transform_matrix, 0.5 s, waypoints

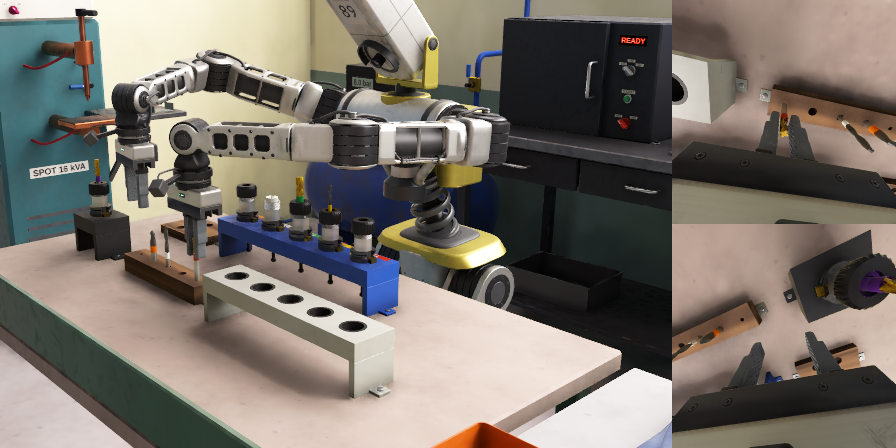R 500 -320 131, 0 0 -100, -13 -99 0, 58. L 525 -37 95, 0 0 -100, 4 -100 0, 15. Base. Camera 1236 1234 561, -61 -74 -28, -77 63 0
right matrix: 0.992 -0.126 -0.001 0.500 -0.126 -0.992 0.000 -0.320 -0.001 0.000 -1.000 0.131; gripper: 0.058
left matrix: 0.999 0.044 0.003 0.525 0.044 -0.999 0.004 -0.037 0.003 -0.003 -1.000 0.095; gripper: 0.015
base: 0.000 0.000 0.000

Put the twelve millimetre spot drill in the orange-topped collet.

right matrix: 0.992 -0.126 0.000 0.500 -0.126 -0.992 0.000 -0.320 0.000 0.000 -1.000 0.131
left matrix: 0.999 0.044 0.004 0.525 0.044 -0.999 0.004 -0.037 0.004 -0.004 -1.000 0.088
